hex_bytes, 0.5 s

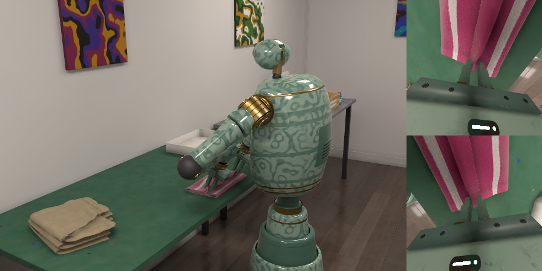R 148 729 1944, -37 90 22, -76 -43 48, 14. L 9 726 1722, -37 91 20, 77 42 -48, 16. Base. Camera 764, -1 27 96, 100 3 0

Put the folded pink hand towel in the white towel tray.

7FE75779D8E57FA7E9E088098A17A273A804804DA7800800800
